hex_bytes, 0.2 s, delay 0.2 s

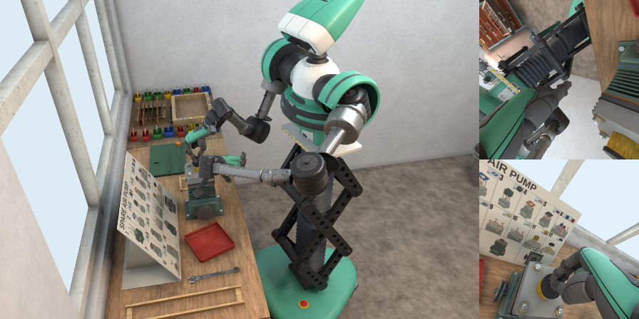R -186 816 1223, 2 100 -1, -99 2 13, 0, tips 14 44 123, 24 52 125, 7 52 124, -10 43 56, -22 42 50. L -87 822 1209, -20 22 95, -86 -51 -7, 10, tips 69 -88 87, 29 -109 120, 5 -116 127, -18 -110 121, -41 -93 104. Base. Camera 1057, -2 56 83, 100 4 0

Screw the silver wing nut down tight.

7FC805802800800800FFF800800800800800800800800800800800800800800800800800800800800800E63800800800800800800800800800800800800800800800800800800
